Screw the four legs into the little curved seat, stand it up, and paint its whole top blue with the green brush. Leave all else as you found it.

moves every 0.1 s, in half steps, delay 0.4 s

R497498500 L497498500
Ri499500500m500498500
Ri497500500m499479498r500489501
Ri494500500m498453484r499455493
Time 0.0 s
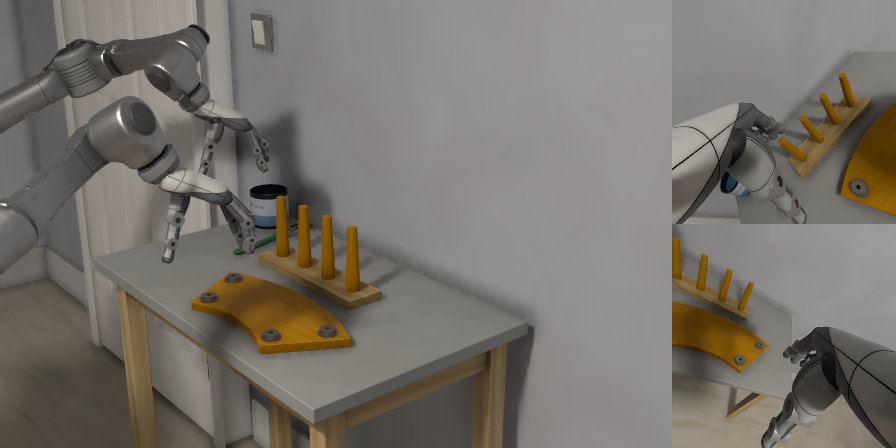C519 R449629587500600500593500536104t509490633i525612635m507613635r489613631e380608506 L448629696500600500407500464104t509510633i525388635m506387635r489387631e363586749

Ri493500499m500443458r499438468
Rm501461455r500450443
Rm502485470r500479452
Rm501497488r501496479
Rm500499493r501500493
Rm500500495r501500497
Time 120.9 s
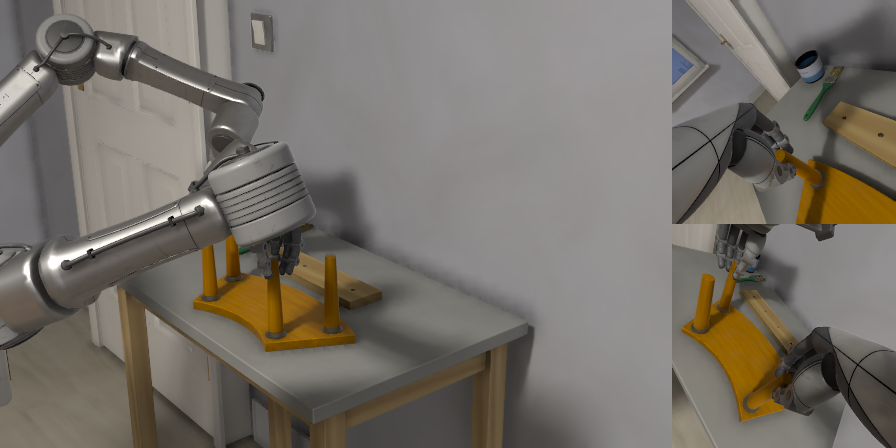C519 R471650616499600500555500584012t517540633i525569635m506568635r489563631e477581509 L447650680499600500526500403013t517461634i525432635m506432636r489438631e377563671

R498498503497610500500t501518494e466474615 L496498502498606499500t501481493
R498498503497608500500t501518494 L496498502498604499500t501481493
R498498503496596499500t501513496i499493498m500495499e461482591 L496498502498594499500t500487495i499508497m500505498
R499498502496560499500t500504498i500498499m500498499 L498498503498558499500t500496499i500502500m500502500
R498498499t500499500i500500499m500500499 Lt500501500i500499500m500499500
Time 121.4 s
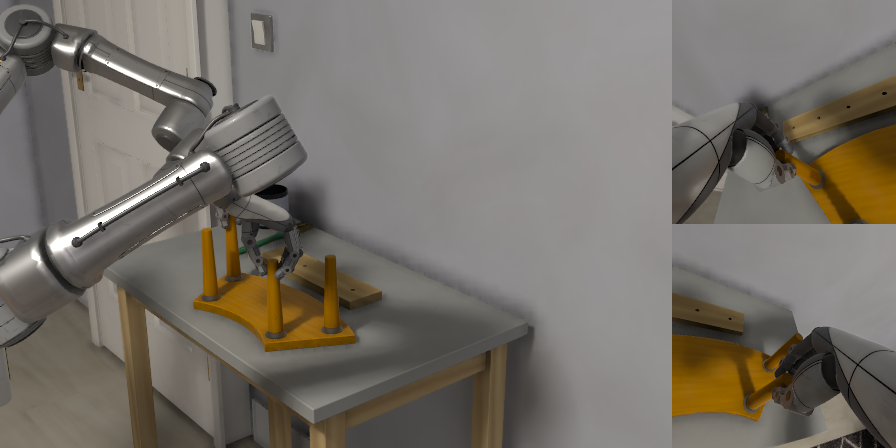C519 R471650617499600502600501493012t517540633i525568635m506567635r489563631e471572540 L447650680499600500429499429012t517461634i524432635m506433635r489438631e350565689

R499498494500504500500i500500499m500500499r500501500 L501498498r500499500
Rt500499500i500501500m500501500r500502500 Li500499500m500499500r500498500
R501498496r500502500 L501498498t500501500m500499500r500498500
R502498497500490500500t500497499i500503500m500503500r500504500 L501498498500490500500t500503500i500497500m500496500r500496500
R501500496500454500500t499493500i499505500m500504500r500507500 L502500497500456500500t499508500i500495500m500495500r500492500e534460468
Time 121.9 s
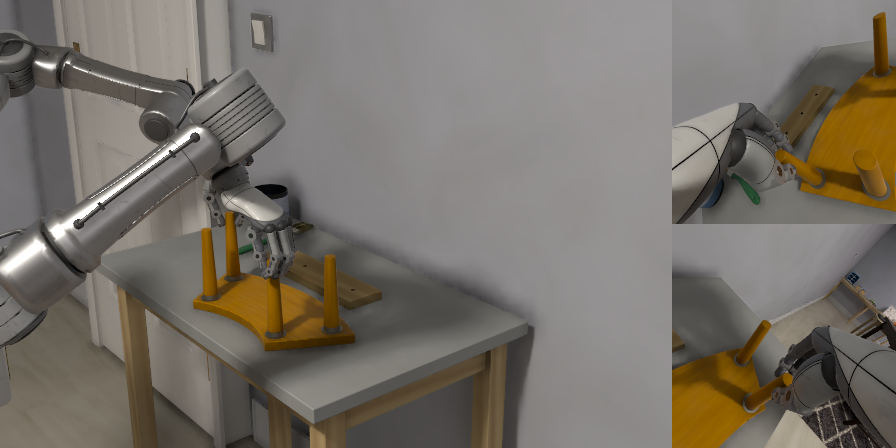C519 R471650618500600500581500442014t517538634i525569635m506568636r489563631e466569551 L446650681500600501403500476015t516462634i525431636m506432636r489438631e341574698

R500500493500418500500t499492500i499503500m500503500r500507500 L502498494500420500500t499508500i500496500m501497500r500492500
R500500490500398500500t499495501e531514416 L503494492502398501500t499505500i500499500
R500498493500392500500i500499501e532520401 L502496494502392501500t500501500i500501500
R498498496500390500500i500498500 L501498498503390500500i500502500
R500500497502388501500 L501498498503390500500e600486428
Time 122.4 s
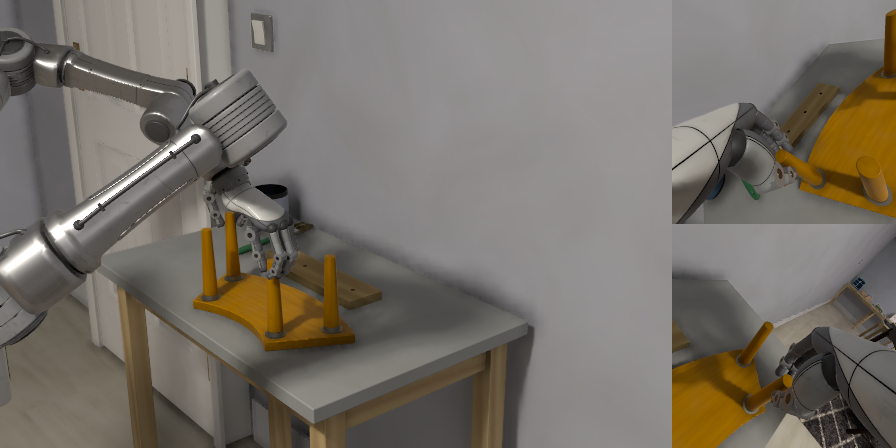C519 R471650618500600500588500452022t516534633i525573635m506571635r489568631e467569549 L446651682500600499407499464023t516467634i525427635m506428636r489432631e344571695

R500500497502388501500i500499500 L501498498503392502500
R499498494502390501500e513536397 L501498498502392504500
R500496497502390501500 L501498498502390501500
R500496500502390501500t500502500i500498500m500498500r500499500 L500500500502392501500t500499500i500502500m500503499r500501500
R500496500503398502500t501505500i500495500m500495500r500496500e497506465 L498500499502400501500t501495500i500505500m500506499r500504500e568548474
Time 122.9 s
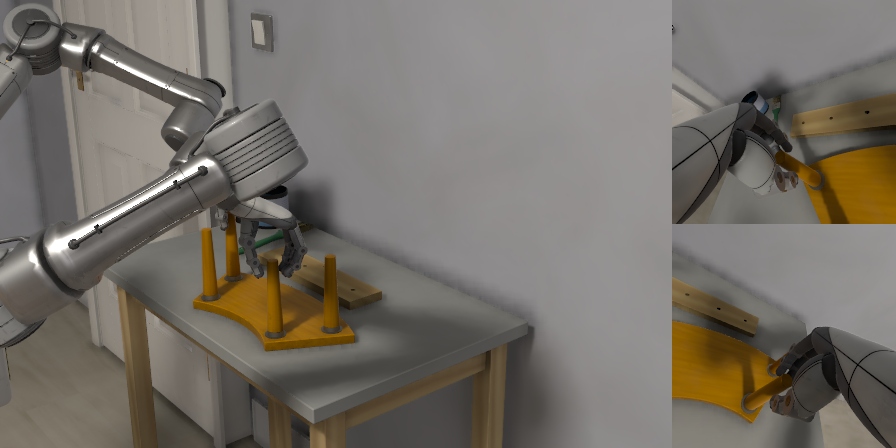C519 R471650617500600499586500551028t515529634i524572635m506573635r489573631e476577519 L447650681501600499482499402028t515471634i525428636m507427636r489427631e368561675

R502496501504406501500t501505500i500495500m500495500 L499500502499408502500i500505500r500504500
R499494502504430501500t501505500i500499500m500495500r500496500 L497498500500432500500t501496500i500506500m500499500r500504500
R497496500502464501500t501504500m500495500r500496500 L497500500500464500500t501496500i500500499m500499500r500504500
R496496499t501504500m500495500r500496500 L497498498500490500500i500499500r500504500
R496496499500498500500t501504500m500500499r500496500 Lt501496500r500505500
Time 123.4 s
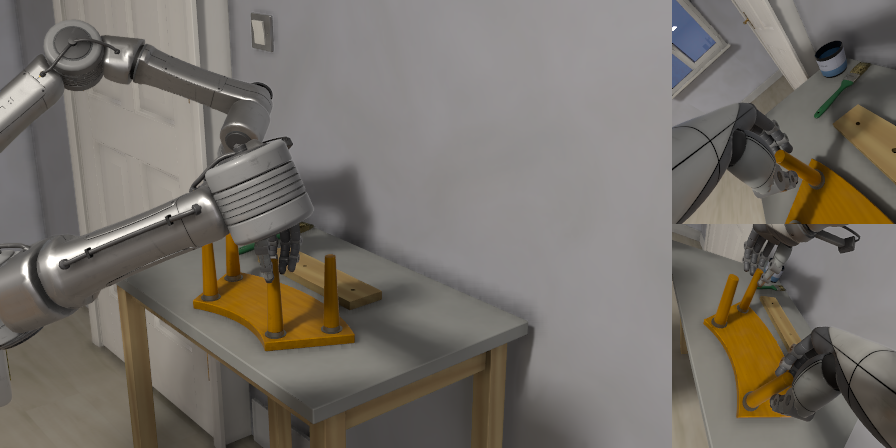C519 R472650616500600498519502598024t515531634i525571636m506571635r489571631e476580506 L448650681500600500561500421024t515469634i525430636m507430635r489429631e383568668

Rt500503499i500496499m500497499r500495500 Lt501496500r500505500
Rt501511496i499492498m500494498 L497500500t500498500i500502500r500501500
R497498500t502517494i499488497m500492497 Lt500496498i499506498m500502499
R497498500500520500500t502522491i498487496m500491496 L496500499500520500500t501490496i499509497m500504499
R496498499500552500500t502524490i498486495e497496498 L496500499500554500500t502482493i498512496m500506498
